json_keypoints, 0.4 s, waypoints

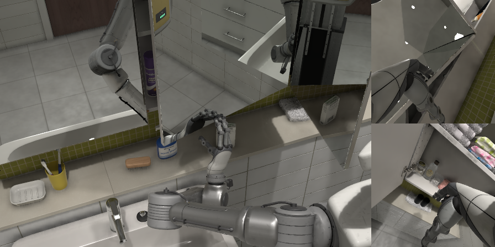R 575 -238 1403, 0 0 -100, 100 0 0, 104, tips 9 -10 133, 25 112 135, 7 113 135, -11 113 131. L 652 272 1154, 93 13 33, 23 48 -84, 104, tips 9 10 133, 25 -112 135, 7 -113 136, -11 -112 131. Camera -566 645 2489, 68 -16 -71, -25 -97 -3
{"right": {"points": [575.3, -238.4, 1523.3, 513.2, -238.4, 1403.4, 636.9, -238.4, 1403.2], "thumb": [8.8, -9.9, 133.1], "index": [24.9, 112.2, 134.9], "middle": [6.5, 112.7, 135.4], "ring": [-11.4, 113.1, 131.4]}, "left": {"points": [539.6, 256.4, 1113.7, 666.1, 302.1, 1101.6, 637.1, 242.5, 1206.0], "thumb": [8.8, 10.0, 133.0], "index": [25.3, -112.1, 135.0], "middle": [6.7, -112.9, 135.5], "ring": [-11.5, -112.4, 131.3]}}

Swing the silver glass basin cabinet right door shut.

{"right": {"points": [575.4, -238.9, 1523.1, 513.4, -239.0, 1403.2, 637.1, -239.0, 1403.0]}, "left": {"points": [575.9, 268.4, 1112.6, 702.4, 314.4, 1102.3, 672.8, 252.7, 1205.3], "thumb": [8.4, 10.1, 133.2], "index": [25.3, -112.9, 134.7], "middle": [6.6, -112.4, 135.6], "ring": [-11.5, -112.2, 131.8]}}
